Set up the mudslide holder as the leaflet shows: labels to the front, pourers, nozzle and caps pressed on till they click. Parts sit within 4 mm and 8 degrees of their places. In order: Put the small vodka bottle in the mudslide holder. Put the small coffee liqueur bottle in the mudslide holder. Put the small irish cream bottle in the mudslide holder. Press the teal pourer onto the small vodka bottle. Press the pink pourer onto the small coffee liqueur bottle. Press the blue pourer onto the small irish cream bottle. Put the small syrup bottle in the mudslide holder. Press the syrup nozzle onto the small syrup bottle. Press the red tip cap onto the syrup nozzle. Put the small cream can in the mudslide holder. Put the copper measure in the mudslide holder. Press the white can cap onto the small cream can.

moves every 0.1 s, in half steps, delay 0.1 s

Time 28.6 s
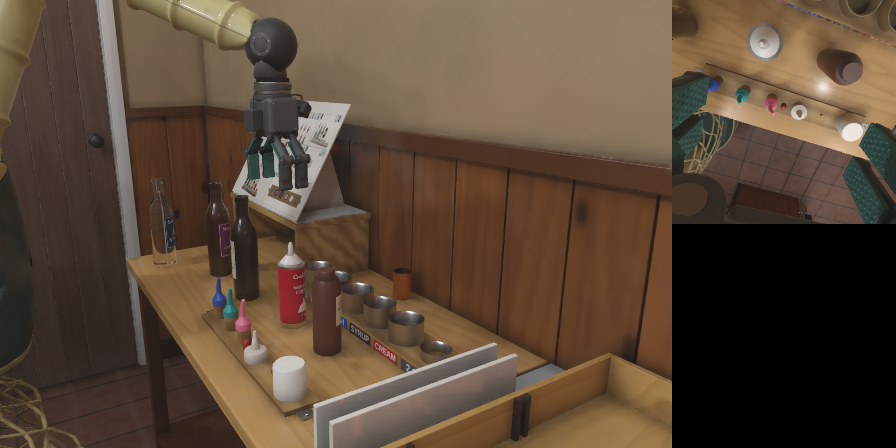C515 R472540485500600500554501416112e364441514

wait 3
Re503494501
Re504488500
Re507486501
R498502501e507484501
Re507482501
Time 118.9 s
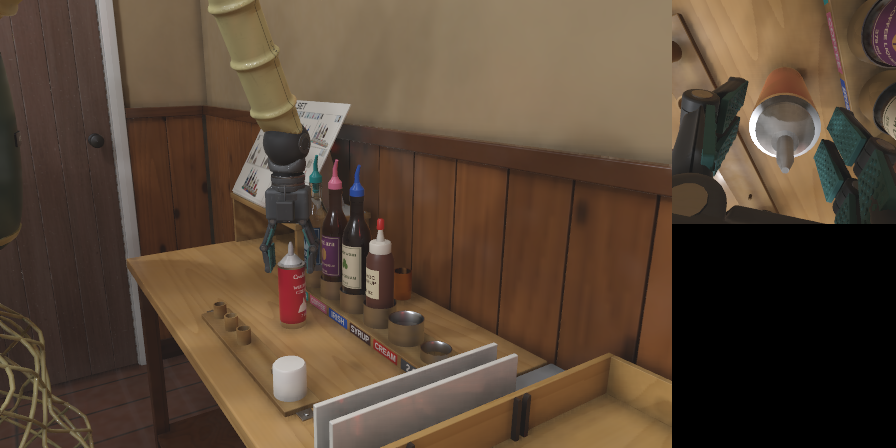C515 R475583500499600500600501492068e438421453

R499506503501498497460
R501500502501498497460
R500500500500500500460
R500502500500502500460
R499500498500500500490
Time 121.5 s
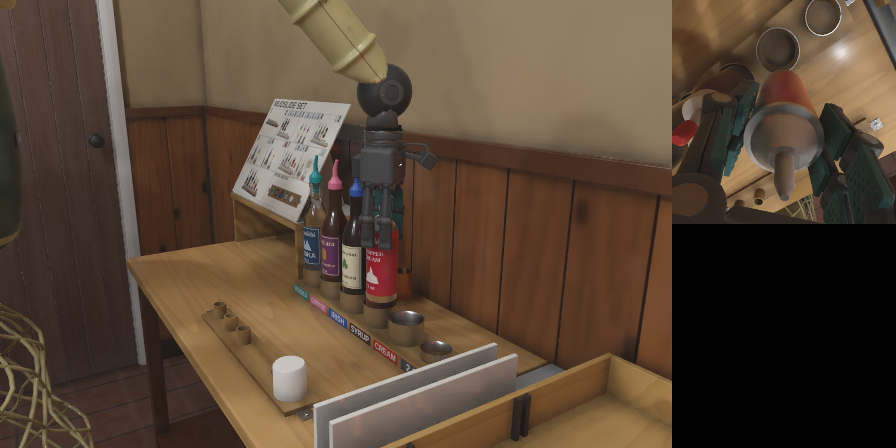C515 R520560469499600500458500409051e436417455

R534522507499512498500
R516510506
hold
hold
R497496503
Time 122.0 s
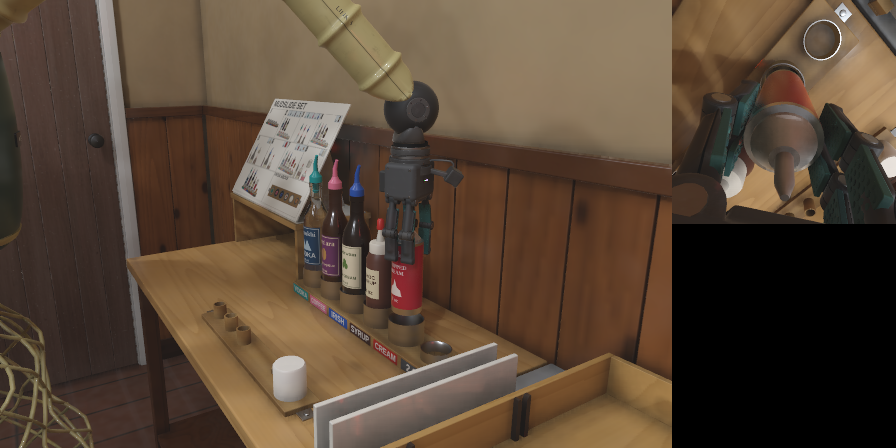C515 R528565470500600500445500416051e441425460

hold
R499498498
R499510498
R498530501
R499546503
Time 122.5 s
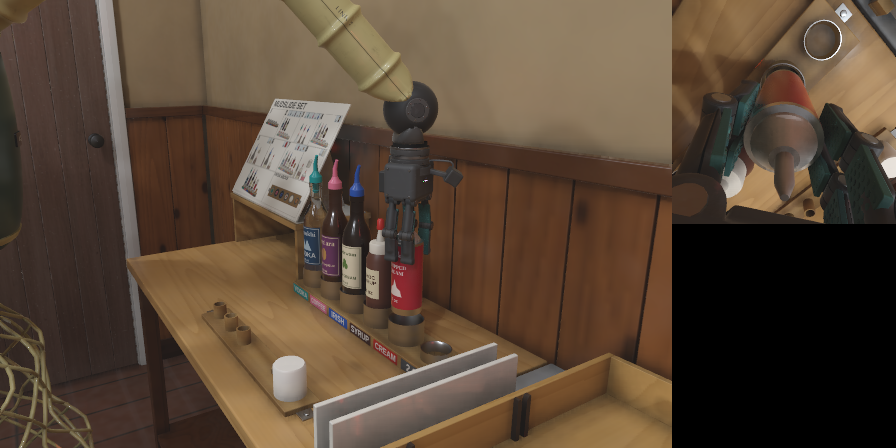C515 R528566470500600500446500416051e442426460

R501552502
R501546502
R498532501
R496514502
R496502502
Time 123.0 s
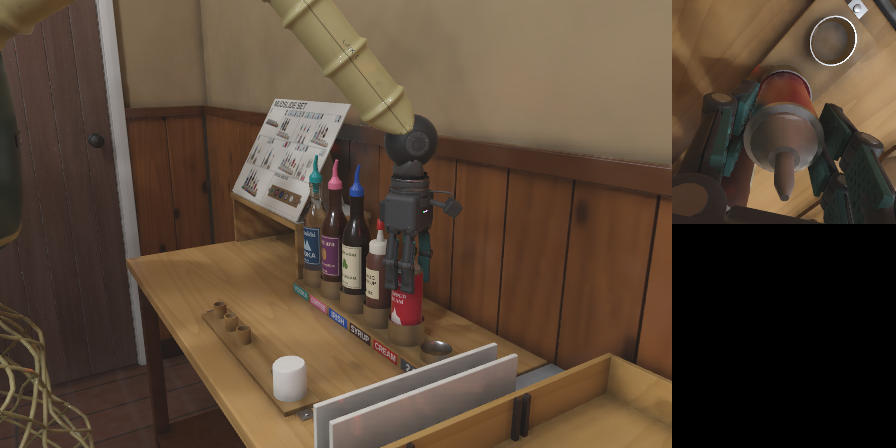C515 R529579470499600500446500416051e446434461

R498500501
hold
hold
R498498501
hold
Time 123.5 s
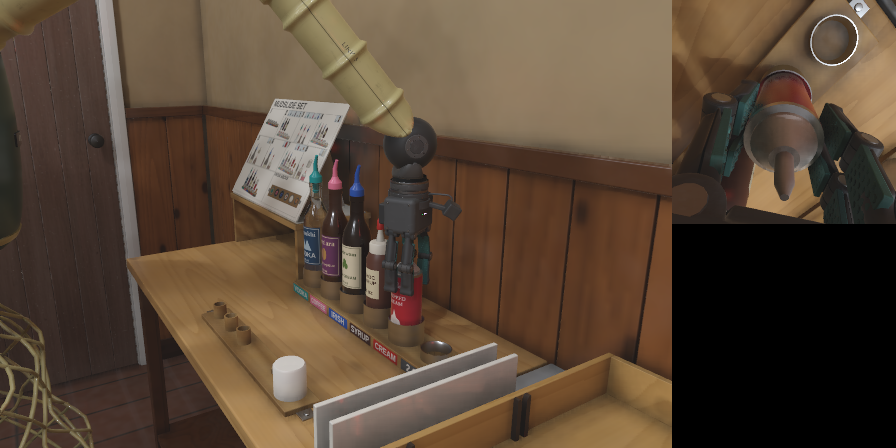C515 R528579471500600500446500416051e447434461

hold
hold
hold
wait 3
R498498501500500500513
hold
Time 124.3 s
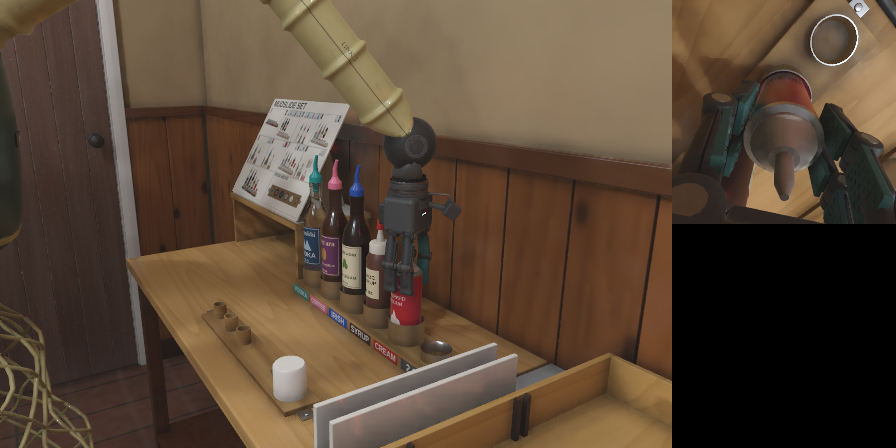C515 R528579471500600500446500416052e446434461

hold
hold
R500496500
R500478500
R500456500
R499432503
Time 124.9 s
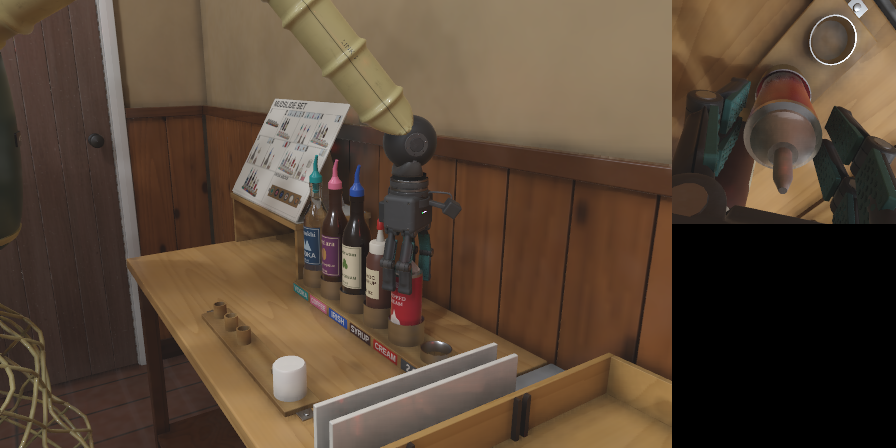C515 R528577470500600500446500416065e446433461

R499422503500498500490
R501430506500492500500
R503444512499484498500
R508458523498470496500
R511468534498456496500
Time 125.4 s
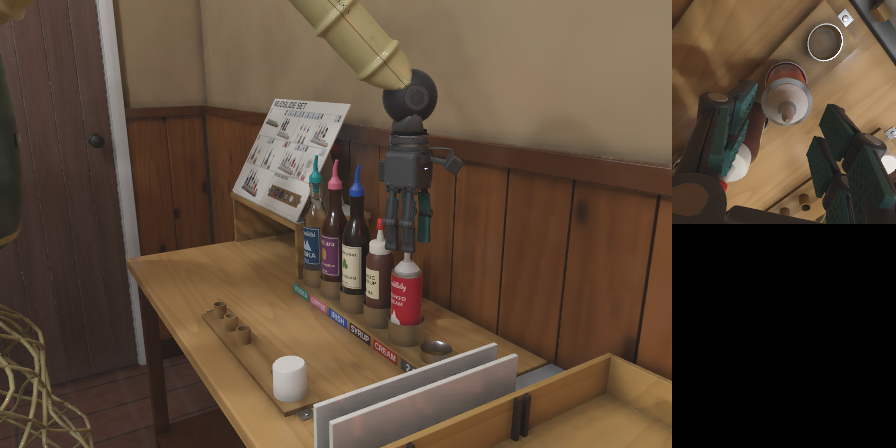C515 R529559472501600500451500413055e439422460

R511478543498448496500
R511488548498446495500
R509500553498448495500
R507510558498448496500
R505520564501450497500e515522495
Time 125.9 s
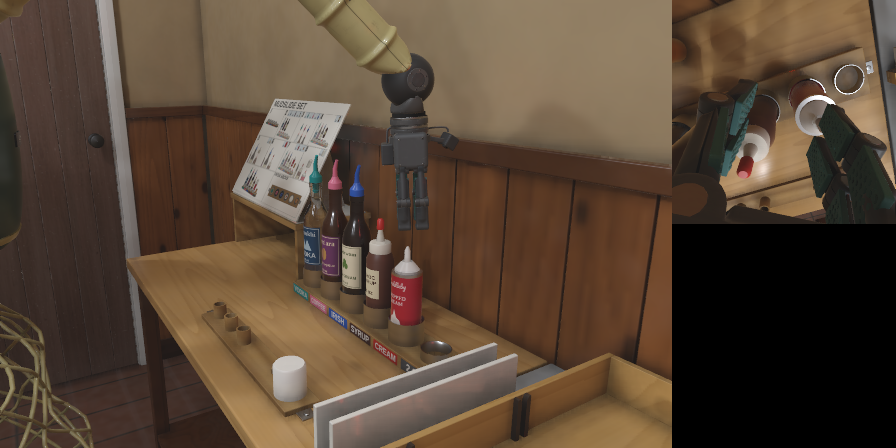C515 R532555484505600500497500400055e439421460

R503526565503454497500e518526496
R500532564501456497500e517528503
R501532565500458496500
R500536568503458497500
R497538567503460497500
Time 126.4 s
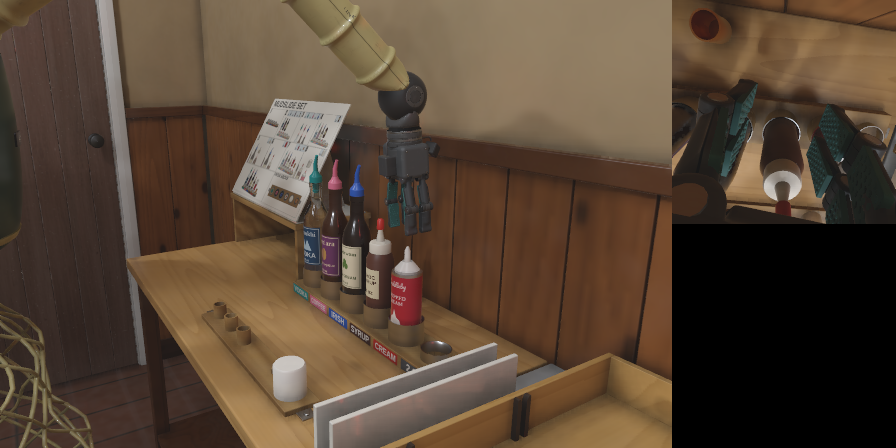C515 R532562501508600503541499409055e443428461

R498542563501460497500
R499542566501460497500
R497548567502464499500
R495554562502468499500
R495560553502472499500
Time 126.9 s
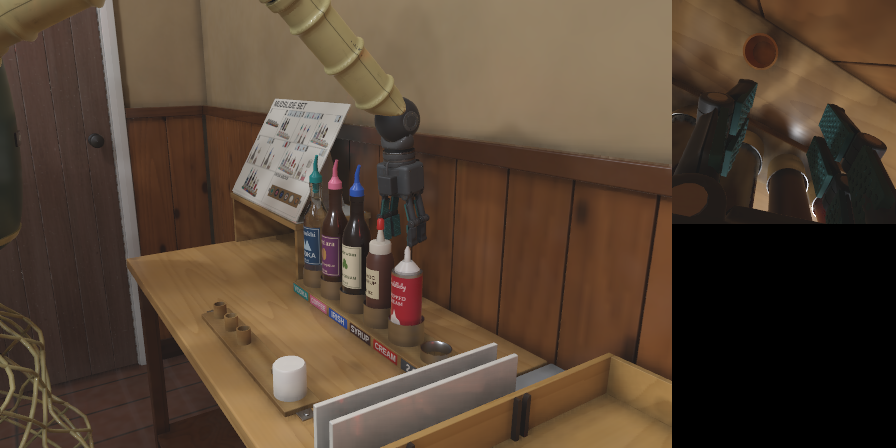C515 R532574520507600507572500431055e449440467

R496560544502480499500
R497548528502488499500
R499532512
R499516503
R497510499
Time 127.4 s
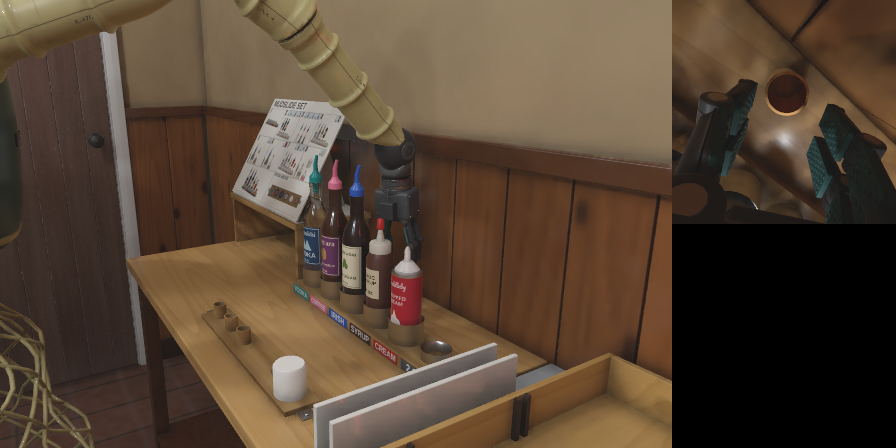C515 R531588529506599509583500444055e454452472

hold
R498502501
hold
hold
hold
hold
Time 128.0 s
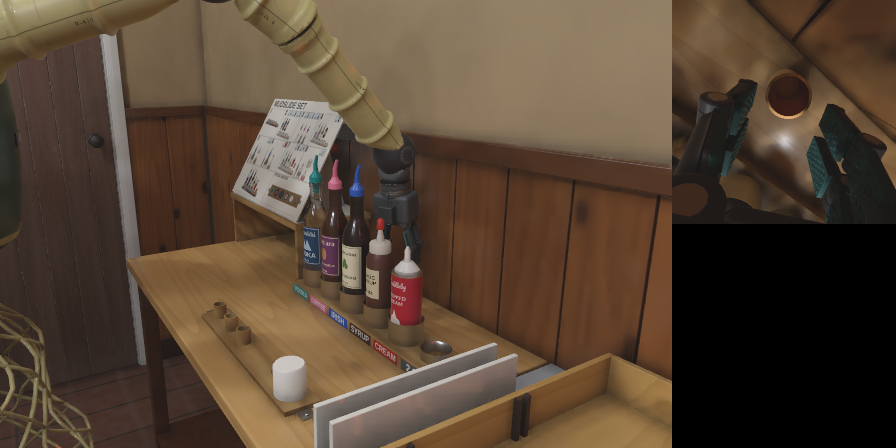C515 R531590529506599509582500443055e454453472

hold
R499498503
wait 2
R500502500
R501514502
R502526504
R502534504
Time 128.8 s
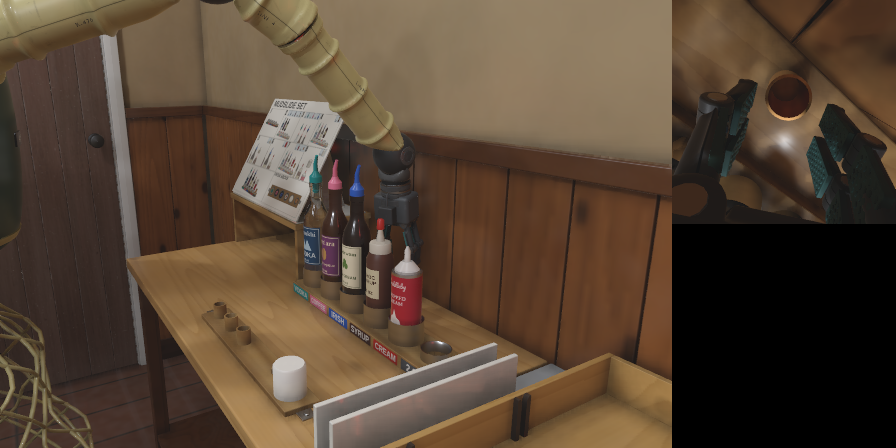C515 R531591530506599509582500443055e454454473

R501532502
R500526500
R500518500
R498510501
R498504501500500500460
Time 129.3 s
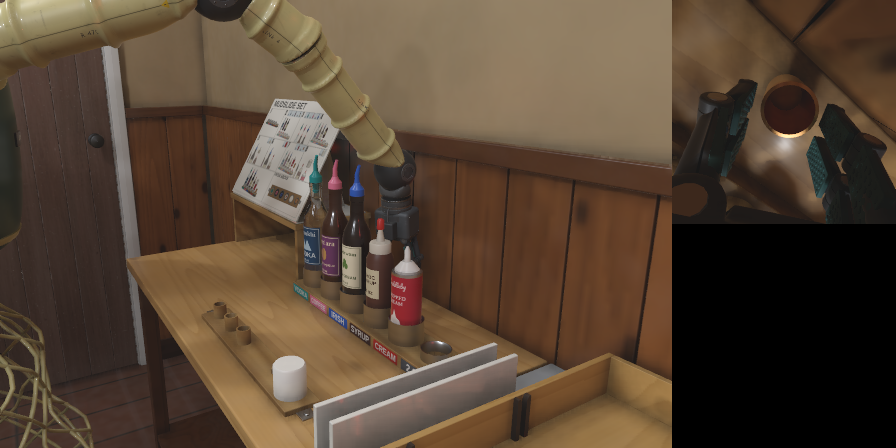C515 R532599530506599509582500443055e456459474

R498502501500500500460
R498502501500500500460
R498502501500500500490
R498502501500500500490
R500502500500500500490
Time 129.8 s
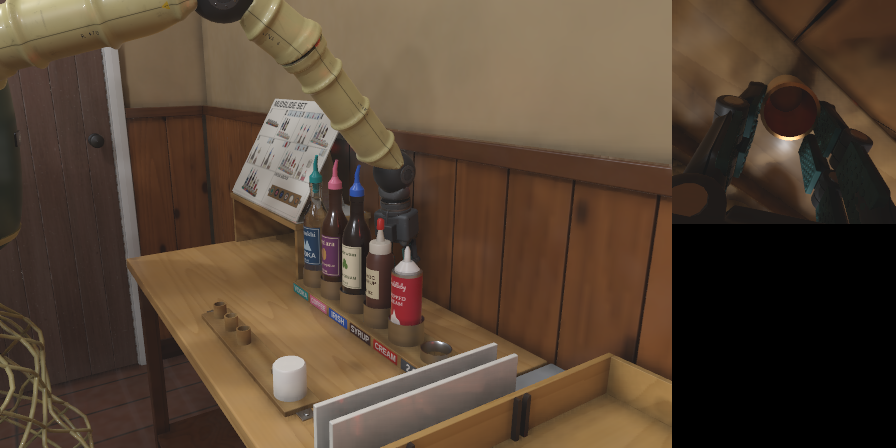C515 R531599530506599509582500443040e456460474

hold
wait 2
R500484496
R501464488500498500500e495476478
R508448470500494500500e494470459
R516444447500492500500
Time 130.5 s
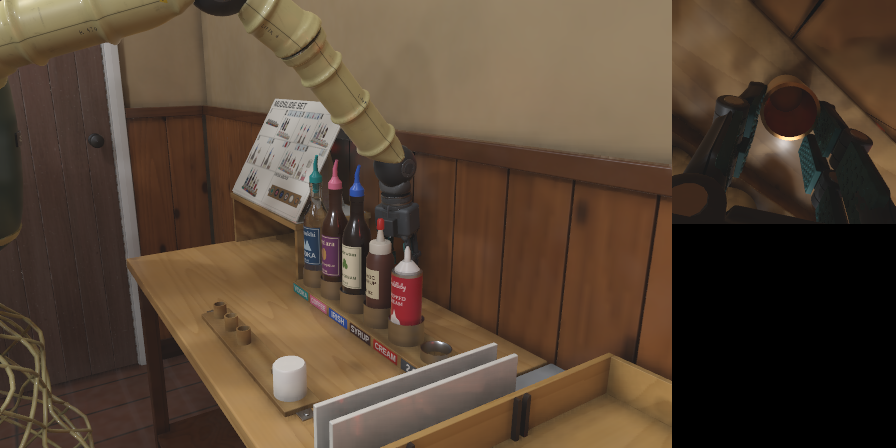C515 R532595528506599509583500444040e455457472

R522448431500490500500
R525452420500490500500
R528456417500490500500
R530460416498490501500
R531468413498490501500
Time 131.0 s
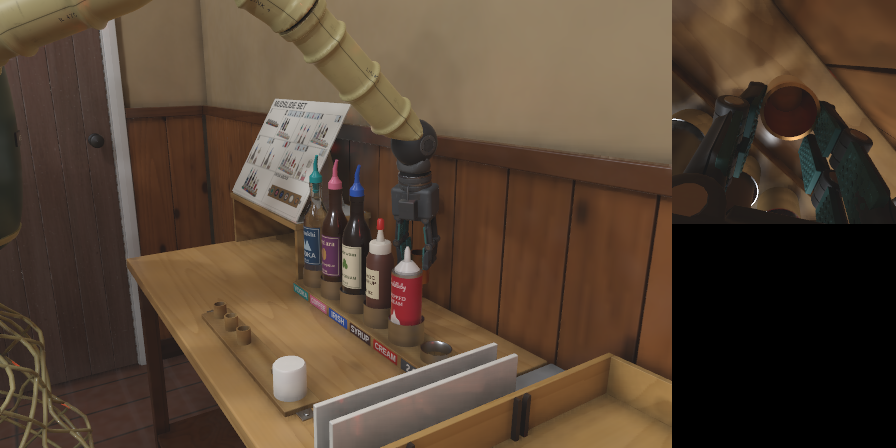C515 R539581508506599510588500453040e454450455

R534472414500490500500
R535474412500490500500e496514434
R534476410500490500500
R531480409500490500500
R525484410499488498500
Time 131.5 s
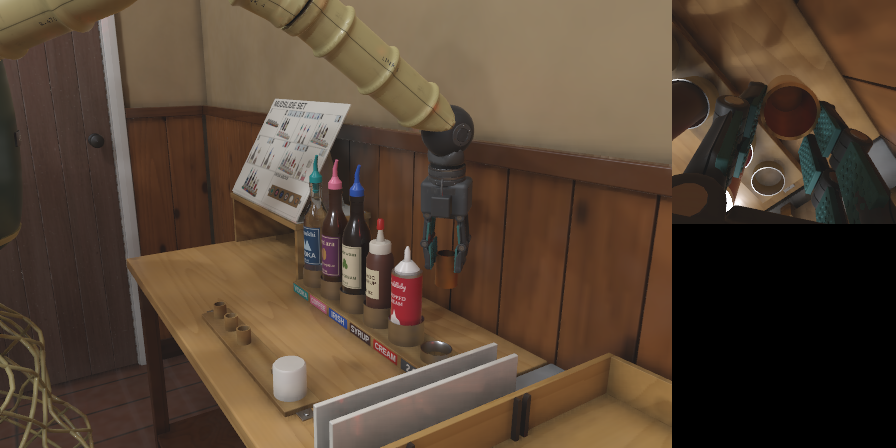C515 R549574483504599511592500462040e453453437

R512492409497486499500
R495500410498486501500
R475512419500486500500
R455522430500484500500
R447530441500484500500e476500436
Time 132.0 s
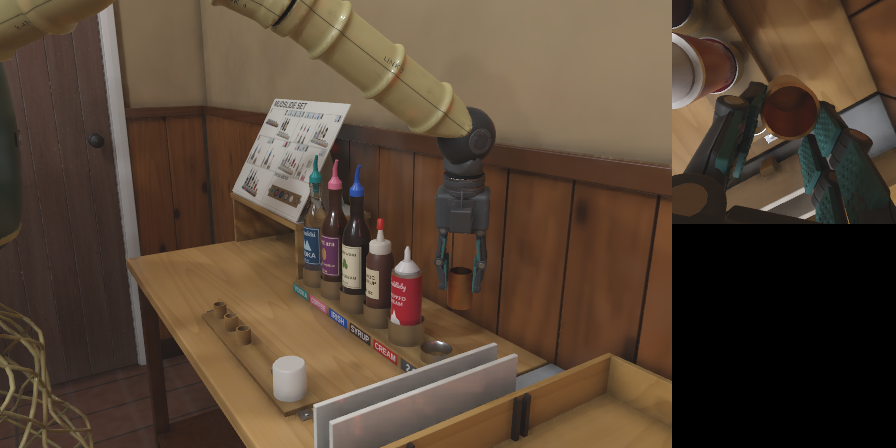C515 R548575459503599511597500475040e449455421

R449536451500486500500e479506444
R463538466498492501500e489510466
R482532484498496501500
R492518497
R496504502
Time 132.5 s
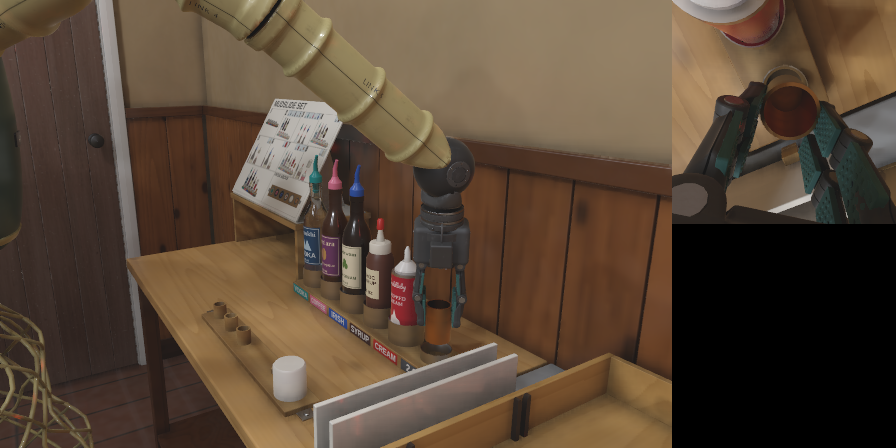C515 R538584449502599511599500484040e445457409

hold
hold
R500506504
R501514506
R501520506
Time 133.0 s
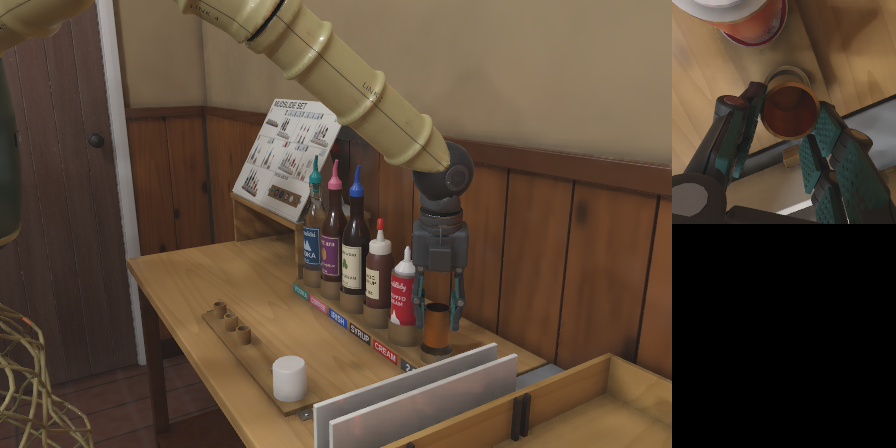C515 R538586449502599511599500483040e445457410

R500522504502500499500
R498522501
R499520498
R500514500
R499508503
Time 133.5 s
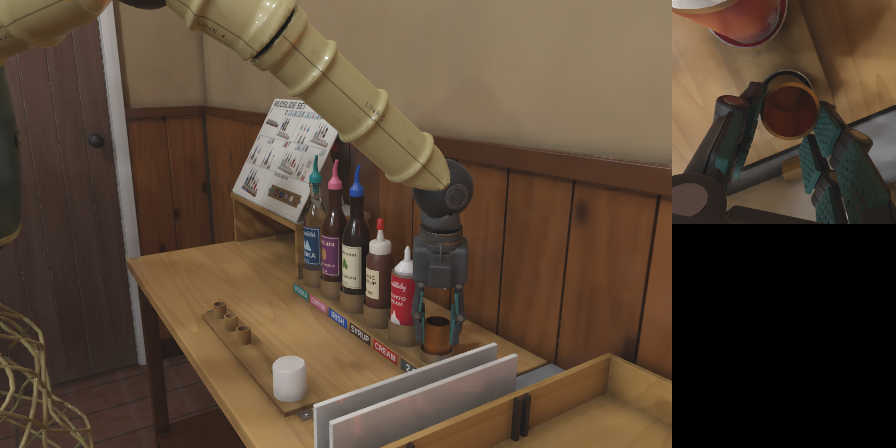C515 R538592450502599512599500483040e447461411

R496504502
R498502501
hold
hold
R498500501
R498498501498500501514
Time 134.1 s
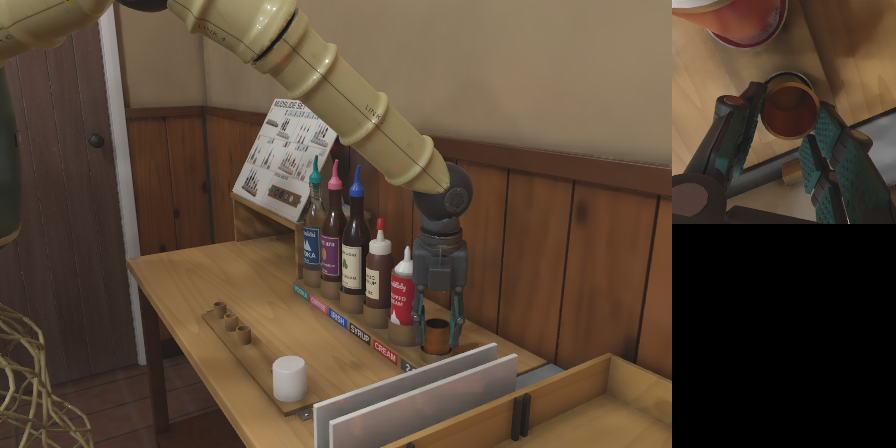C515 R538593450502599512599500483040e447462411

hold
hold
hold
R499496498
R496492482497500499500
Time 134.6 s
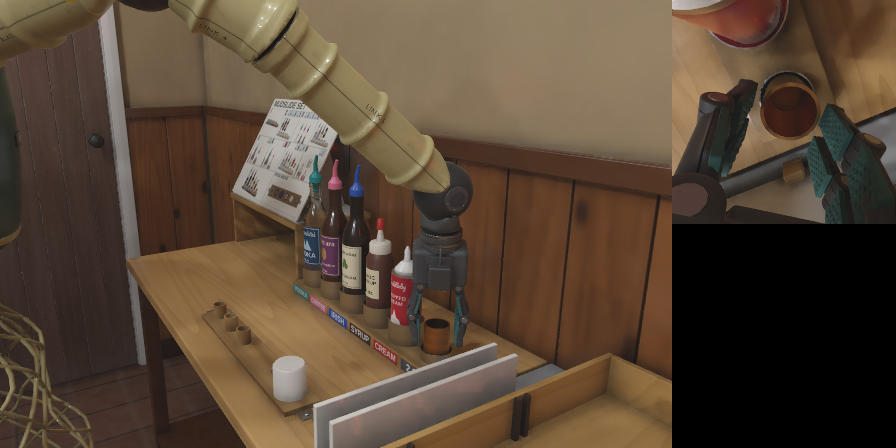C515 R538593450502599511599500483054e447462412

R491488467494500501518
R482486464494500501500
R473486468494500501500
R450486477492498501500
R429486484492498501500
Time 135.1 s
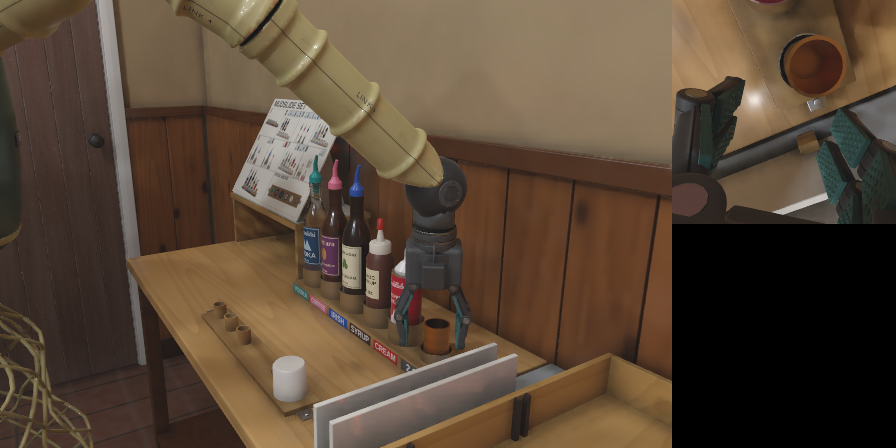C515 R533590441501600506599500484072e445457408

R412486489492496501500e469446481
R402490492493494503500e468446482
R397496492495494502500e466448483
R398500493498496501500
R397504492499496503500
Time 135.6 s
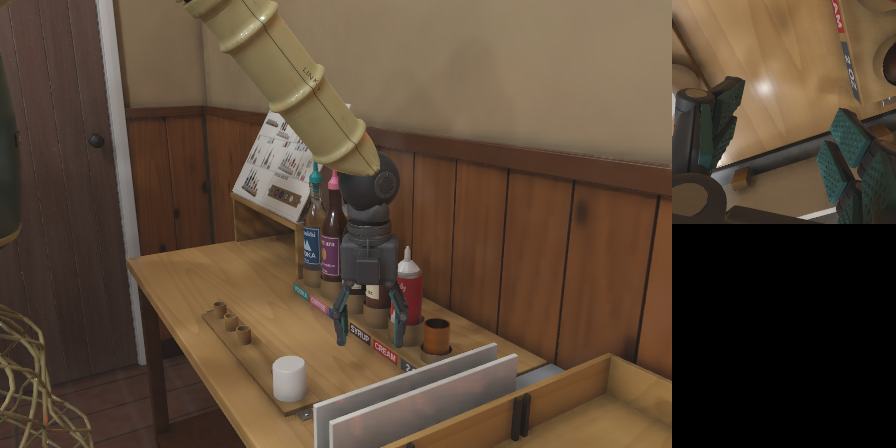C515 R508588438501600500599499488072e436442403

R399506491499494503500
R409512493501494502500
R421514494501496502500
R438512495e491484500
R458508495e496490500
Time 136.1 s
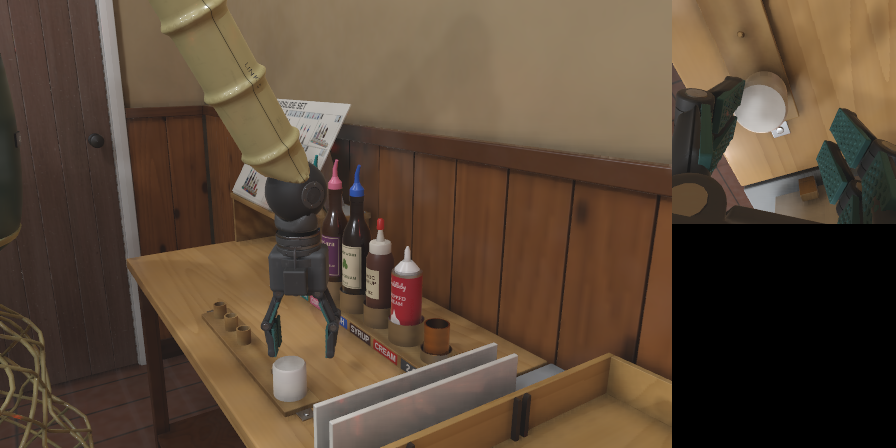C515 R483591435501600500600499492072e429432401

R477506497e498496501
Re500502500
hold
R501498502
hold
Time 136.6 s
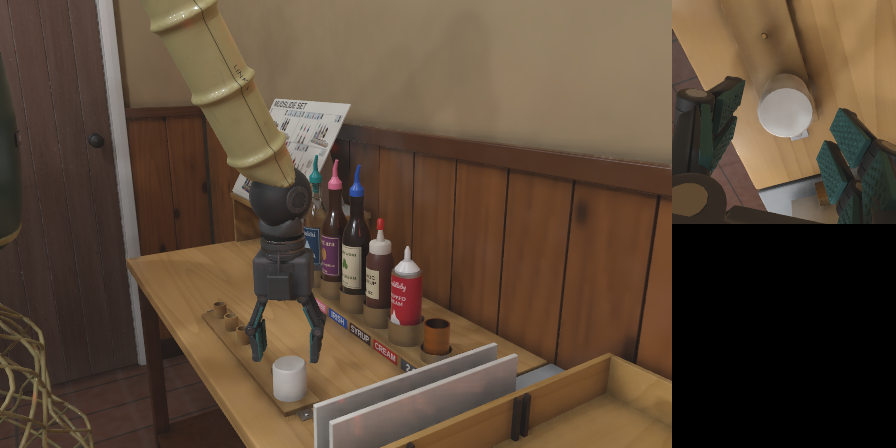C515 R479592435500600500600500492072e428430401

hold
R502514504
R502528505500500500492
R502540504
R501544502
R498538501
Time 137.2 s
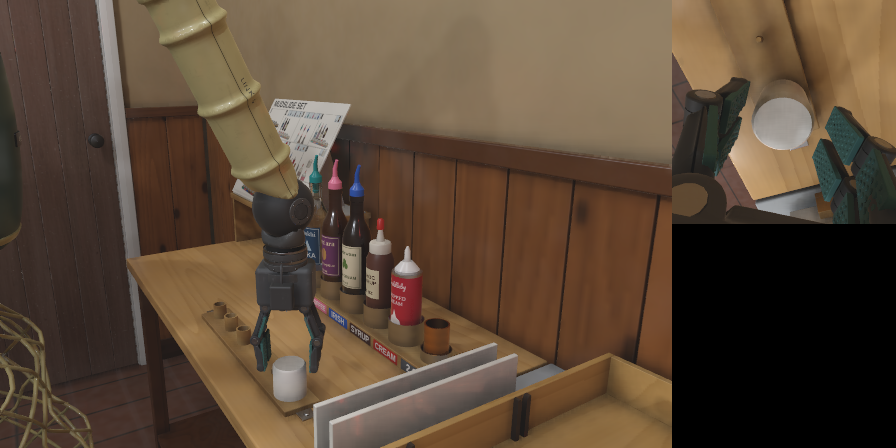C515 R480597435500600500600500492064e432434404

R498528501
R498514501
R501504502499500498477
hold
R498500501e499504494
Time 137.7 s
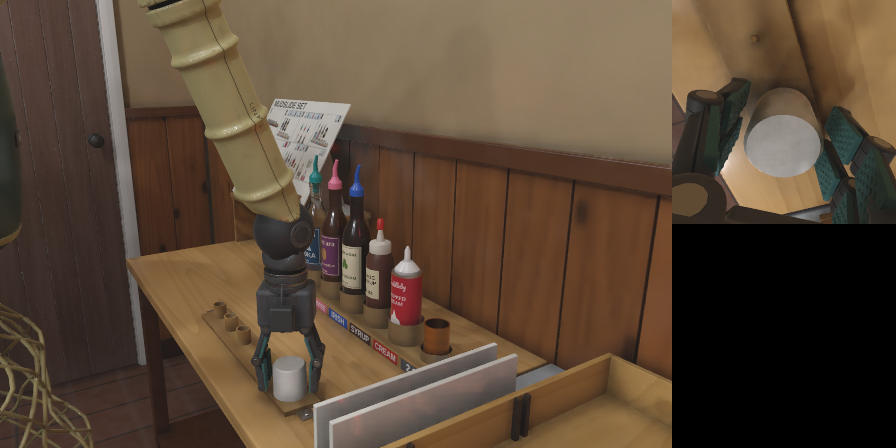C515 R480604435500600500600500492061e436438407

Re499506492
hold
hold
hold
R501482502500500500495
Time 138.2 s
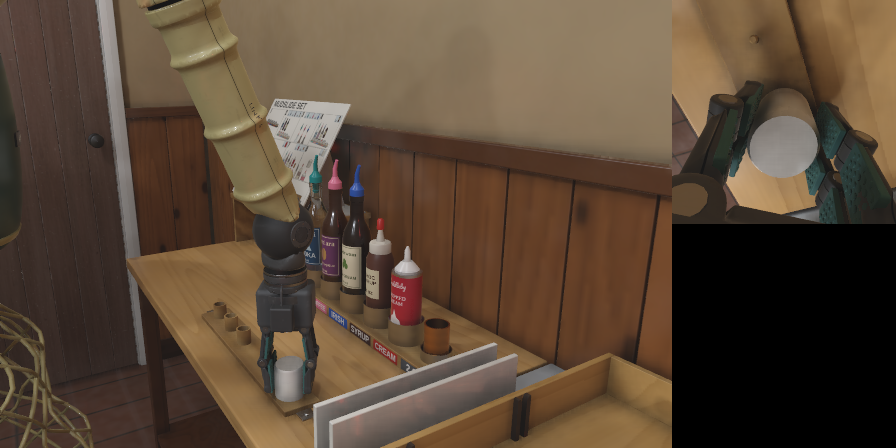C515 R480604435500600500600500492045e436439406

R503458503
R510434508
R518420516
R534416526
R549418535
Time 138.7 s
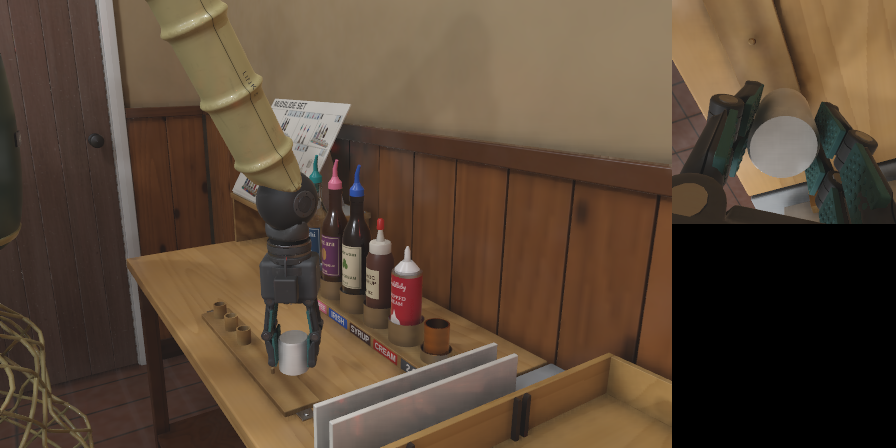C515 R482591437501600500600499492045e430431403

R555422539e487484499
R559424543
R559426543
R560426545
R561432547
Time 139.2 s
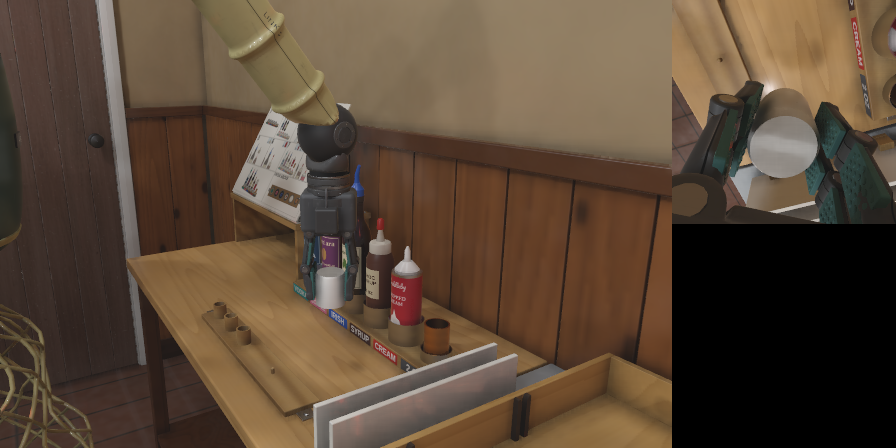C515 R498570448500600500600500492045e426425405

R564438550
R570448554e525508535
R574462557
R570480554
R564496550
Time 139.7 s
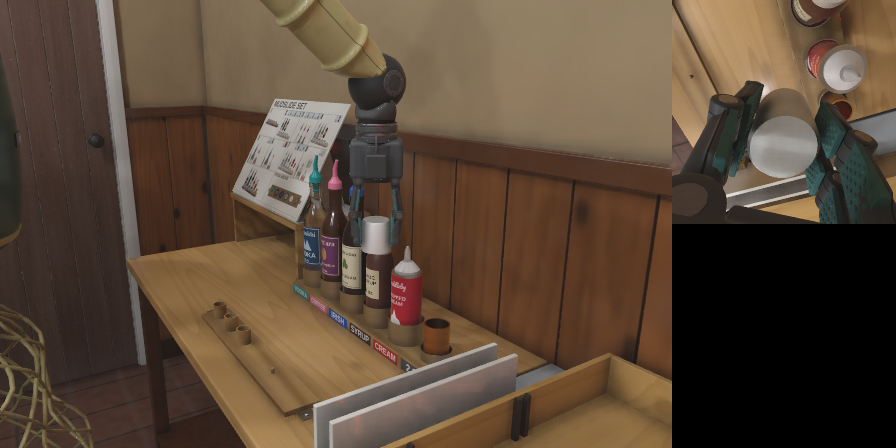C515 R516554462499600500600501492045e432426415

R550506537
R533508525
R515506513
hold
hold
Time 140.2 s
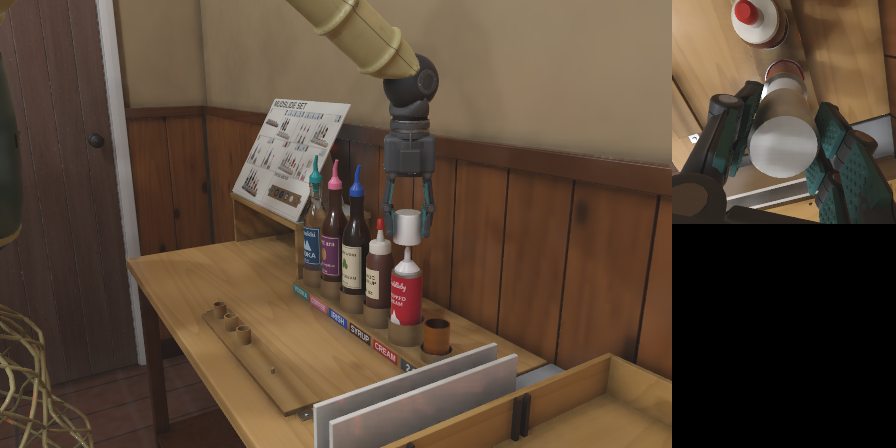C515 R528555471500600500600500492045e439431424

hold
R500514500
R501532502
R502542504
R501544502
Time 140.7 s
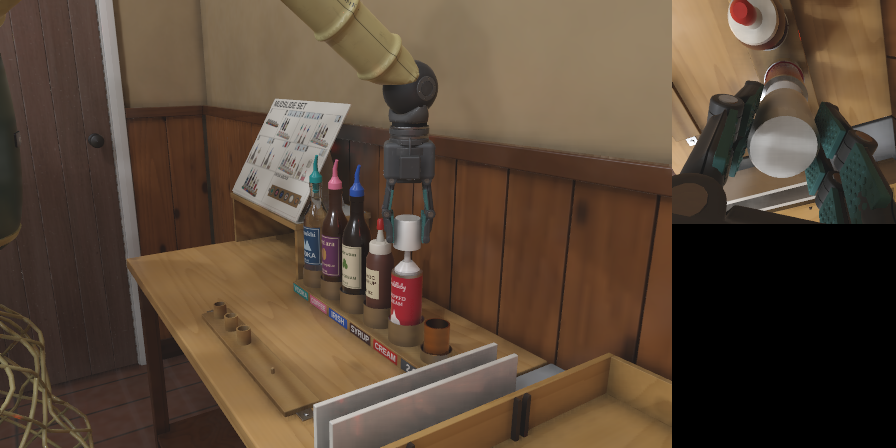C515 R528558471500600500600500492045e440433425

R498540501
R498530501
R498522501e507516497
R498516501
R498516501
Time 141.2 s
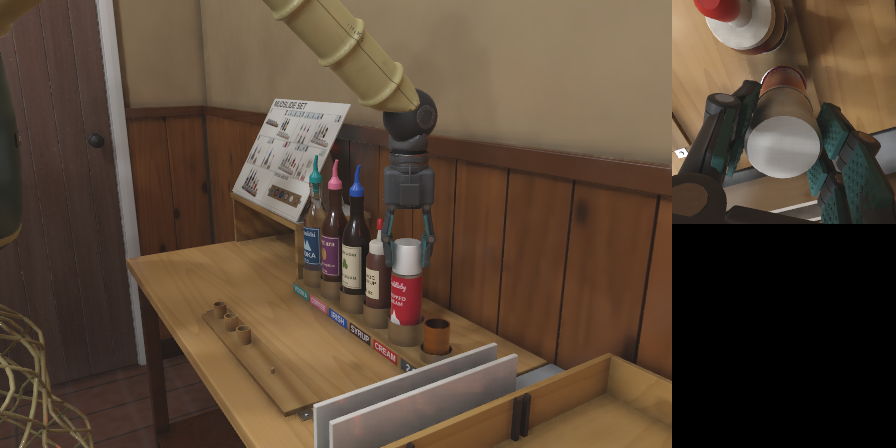C515 R528568471500600500600500492048e443438426

R498520501
hold
hold
R500510500
R498500501500500500515
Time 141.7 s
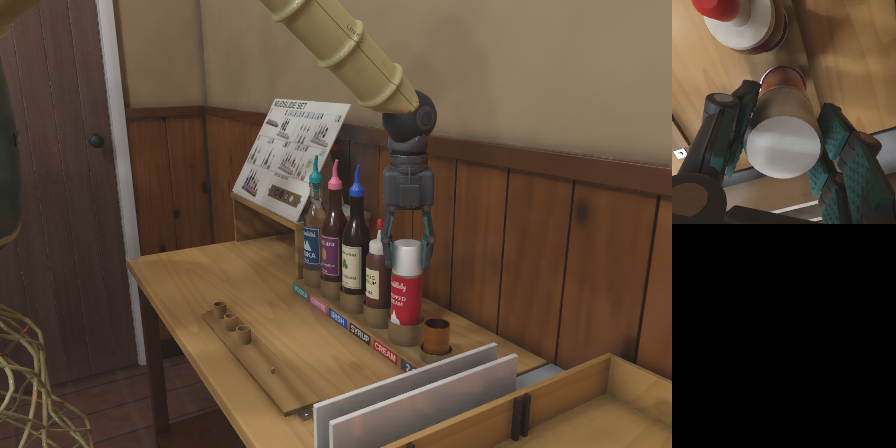C515 R528568471500600500600500492049e444438426

R498498501
hold
hold
R498494501
R500478500
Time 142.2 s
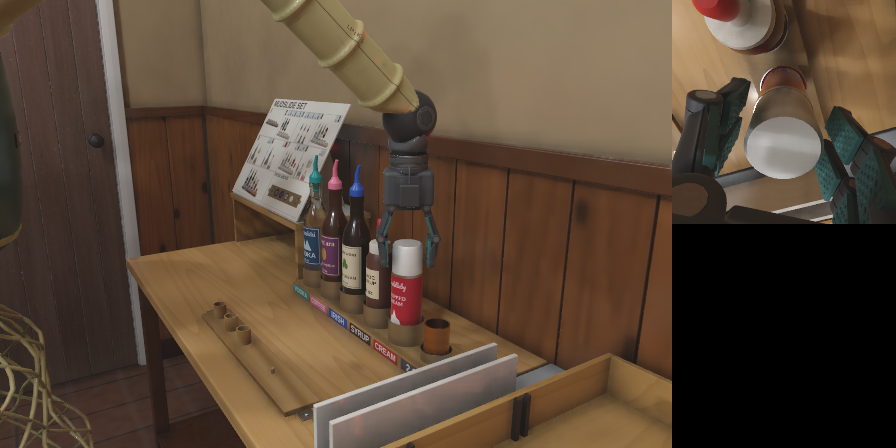C515 R528568471500600500600500492065e443438426

R500460500500500500526
R496448500
R487446495
R468446484
R449450470
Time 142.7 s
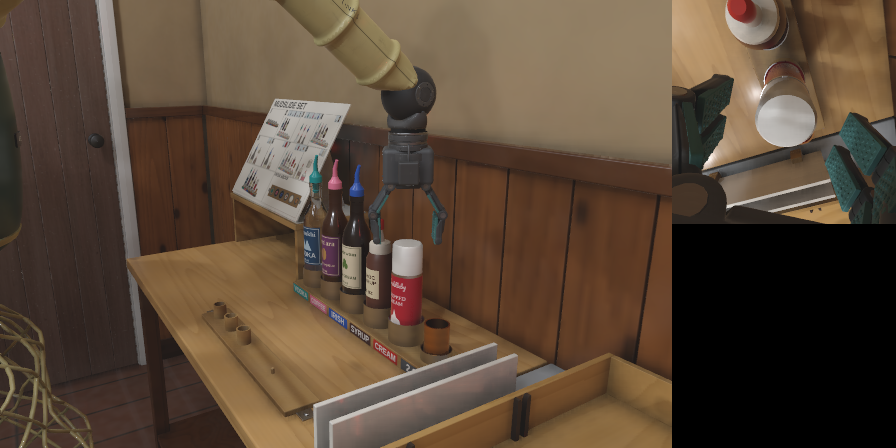C515 R527558470501600500600499492091e439432424

R432456461e448456442
R418470456
R419486457
R428496462
R445500470
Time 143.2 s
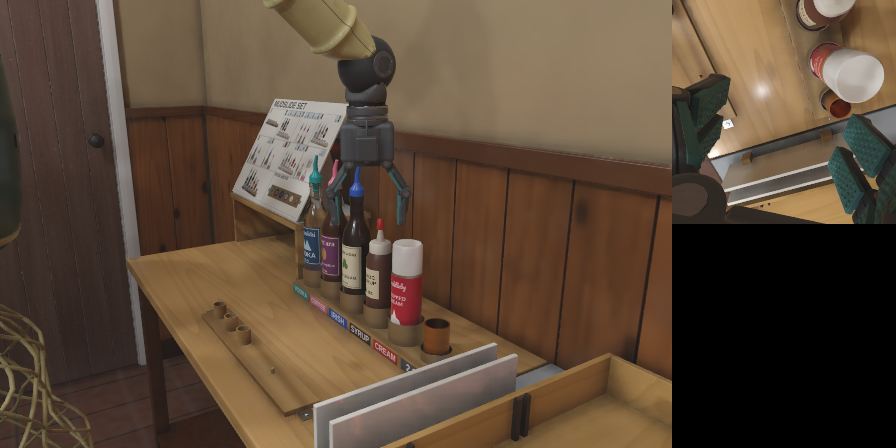C515 R509548460501600500600499492091e425420410

R462502480
R480502489
hold
hold
hold
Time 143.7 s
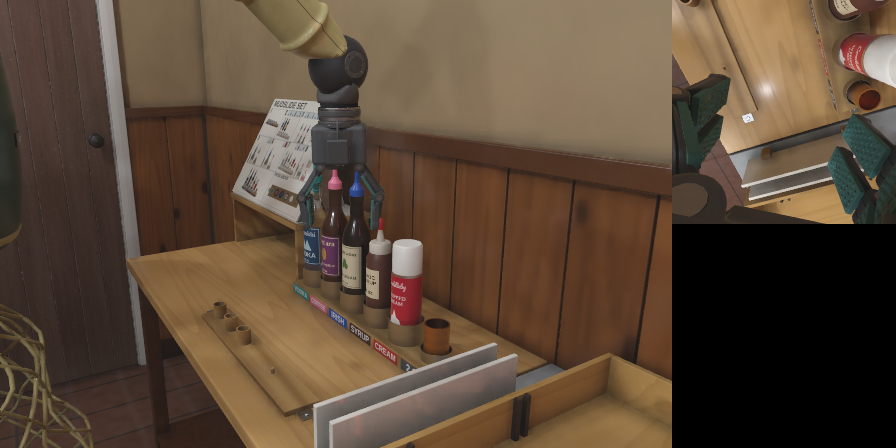C515 R500549455501600500600499492091e420416405

hold
hold
hold
hold
hold
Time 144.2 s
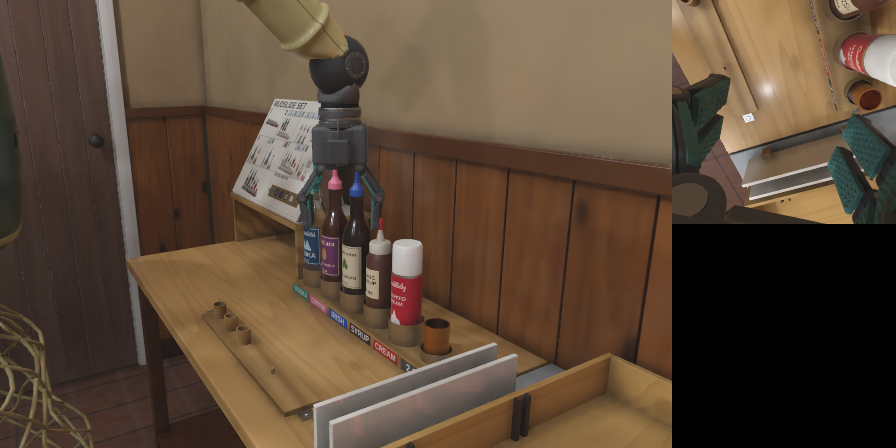C515 R500549455500600500600500492091e420416406

hold
hold
hold
hold
hold
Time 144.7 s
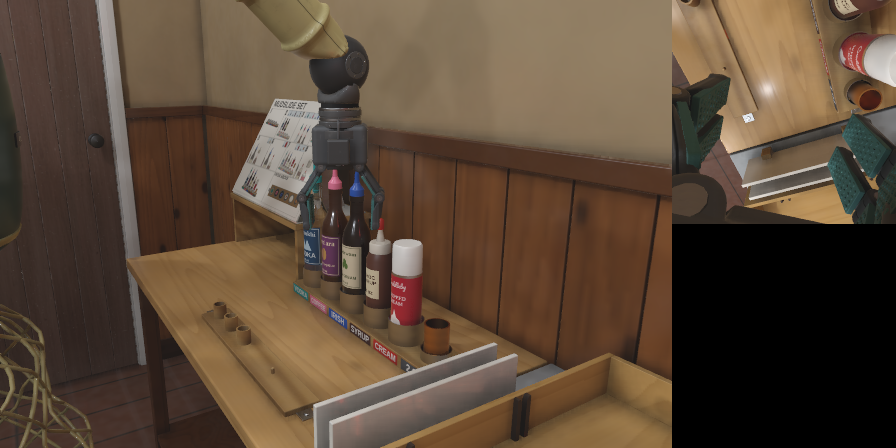C515 R500549455500600500600500492091e420416406

done
